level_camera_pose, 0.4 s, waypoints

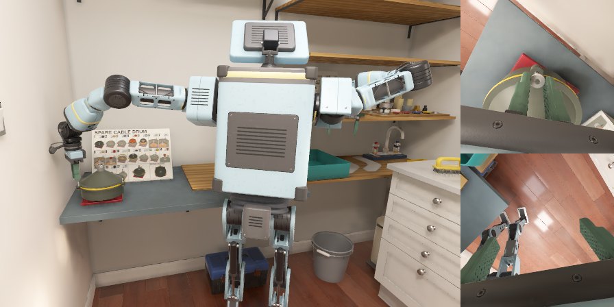R 553 242 1386, 0 100 0, 98 0 -20, 110. L -659 428 1180, 0 100 0, -66 0 76, 19. Base. Camera 1359, 1 25 97, 100 -3 0
R638560597500600500598500480110 L335607545500600500434500576019 B500500500

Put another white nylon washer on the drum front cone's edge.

R638560596 L336608545500600500435500576014
